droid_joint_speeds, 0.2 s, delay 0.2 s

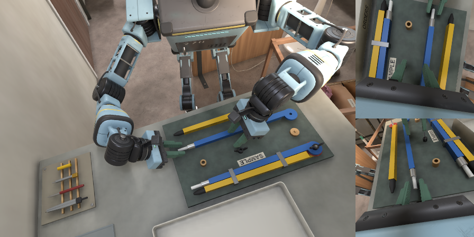R joints 108 29 -48 66 -70 95 -68, 623 -140 33, -20 76 -62, 97 25 0, 23. L joints 135 24 -83 82 -78 78 -21, 613 41 69, 10 -38 -92, -98 -19 -3, 42. Torso joints 222. Base. Camera 929 -73 727, -52 -8 -85, 4 99 -12

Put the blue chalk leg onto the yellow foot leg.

[0.00, 0.00, 0.00, 0.00, 0.00, 0.00, 0.00, 0.79, 0.11, -0.44, -0.20, -0.69, -0.06, 0.49, -0.31, 0.64, 0.000, 0.000, 0.000, 0.00]
